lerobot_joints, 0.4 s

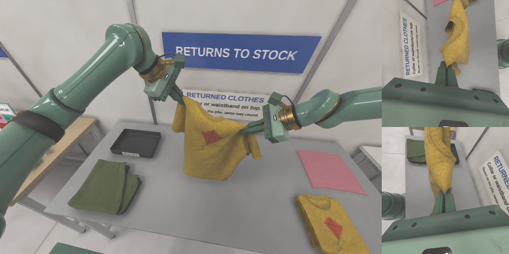R joints 127 34 -148 106 -2 19 62, 484 -107 483, 26 69 -68, 93 1 37, 4. L joints 72 36 -48 106 111 -107 -17, 495 114 571, 34 -45 -82, -84 24 -49, 2. Torso joints 576. Base. Head 10 42. Camera 98 15 821, 73 13 -67, 17 -98 0
{"right_j1.pos": 126.7, "right_j2.pos": 34.4, "right_j3.pos": -147.8, "right_j4.pos": 106.3, "right_j5.pos": -1.5, "right_j6.pos": 19.5, "right_j7.pos": 62.1, "right_grip.pos": 3, "left_j1.pos": 71.9, "left_j2.pos": 36.5, "left_j3.pos": -48.4, "left_j4.pos": 105.9, "left_j5.pos": 111.1, "left_j6.pos": -107.0, "left_j7.pos": -17.0, "left_grip.pos": 2, "t1.pos": 575.8, "forward.pos": 0.0, "left.pos": 0.0, "turn_left.pos": 0.0, "pan.pos": 10.0, "tilt.pos": 42.1}

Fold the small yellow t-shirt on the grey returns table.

{"right_j1.pos": 133.1, "right_j2.pos": 35.9, "right_j3.pos": -148.3, "right_j4.pos": 106.0, "right_j5.pos": -32.6, "right_j6.pos": 20.1, "right_j7.pos": 91.7, "right_grip.pos": 1, "left_j1.pos": 70.6, "left_j2.pos": 33.6, "left_j3.pos": -50.5, "left_j4.pos": 105.3, "left_j5.pos": 102.5, "left_j6.pos": -103.3, "left_j7.pos": -7.5, "left_grip.pos": 0, "t1.pos": 575.8, "forward.pos": 0.0, "left.pos": 0.0, "turn_left.pos": 0.0, "pan.pos": 9.9, "tilt.pos": 42.1}
